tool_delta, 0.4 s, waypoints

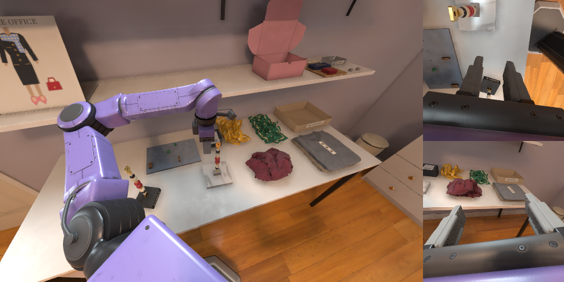R 530 385 -117, 3 12 99, 92 -38 2, 94. L -18 400 369, 0 100 0, 7 0 -100, 34. Head 34 45. Camera 1544, 0 71 71, 100 0 0

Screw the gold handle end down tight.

done
